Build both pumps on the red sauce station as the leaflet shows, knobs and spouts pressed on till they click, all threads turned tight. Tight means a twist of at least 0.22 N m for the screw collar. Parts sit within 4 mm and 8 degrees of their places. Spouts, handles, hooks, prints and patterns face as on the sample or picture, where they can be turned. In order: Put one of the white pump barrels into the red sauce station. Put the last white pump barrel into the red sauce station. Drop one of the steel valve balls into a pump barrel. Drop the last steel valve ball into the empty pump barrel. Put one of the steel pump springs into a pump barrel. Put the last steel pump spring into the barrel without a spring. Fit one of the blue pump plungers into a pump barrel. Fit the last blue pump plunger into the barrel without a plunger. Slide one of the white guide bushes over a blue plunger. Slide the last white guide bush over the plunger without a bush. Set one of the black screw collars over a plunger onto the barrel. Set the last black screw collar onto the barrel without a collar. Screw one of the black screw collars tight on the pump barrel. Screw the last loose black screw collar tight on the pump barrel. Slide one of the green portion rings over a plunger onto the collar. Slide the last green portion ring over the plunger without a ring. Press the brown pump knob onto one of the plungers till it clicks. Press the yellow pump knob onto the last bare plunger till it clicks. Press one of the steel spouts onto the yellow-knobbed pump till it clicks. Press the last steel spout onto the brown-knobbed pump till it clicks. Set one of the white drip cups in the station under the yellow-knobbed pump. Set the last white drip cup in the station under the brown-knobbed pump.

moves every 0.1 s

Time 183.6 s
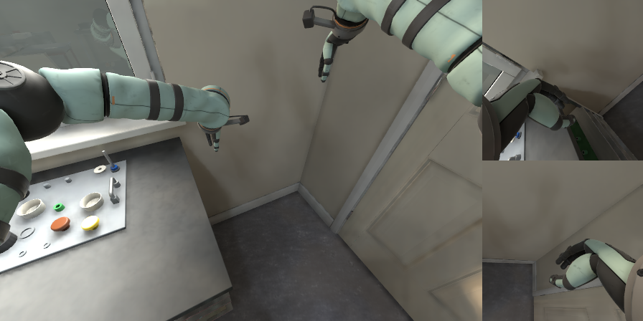C542 R551540373499600500529500596022t513522605i520556605m505557606e570520282 L475590366501600500541500409022t513478604i520444605m505444605e429521295 E506530

B521499497
B515499498
B509499499
hold
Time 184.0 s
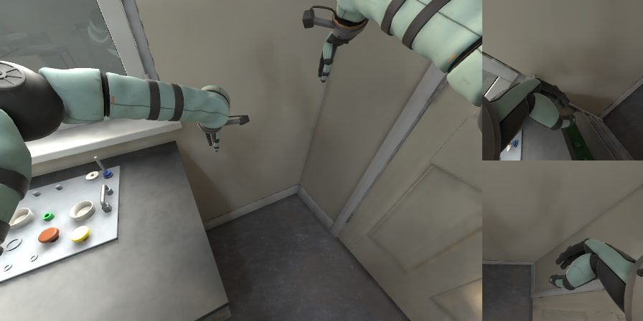C542 R551540373499600500529500596022t513522605i520556605m505557606e570520283 L475590366501600500541500409022t513478604i520444605m505444605e429521296 E506530

hold
hold
hold
hold
